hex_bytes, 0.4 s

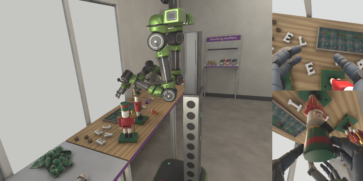R -33 432 1437, -43 88 -22, 44 -1 -90, 50, tips 0 -33 145, 12 33 146, -12 34 146. L -176 452 1379, -51 82 26, 45 0 89, 65, tips 0 42 145, 12 -41 146, -12 -41 147. Base. Camera 1597, -3 30 95, 100 9 0

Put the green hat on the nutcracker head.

8448008307D08287D9B8D80080080080080080080080080080080080080080080079D800800800800800800800800800800800800
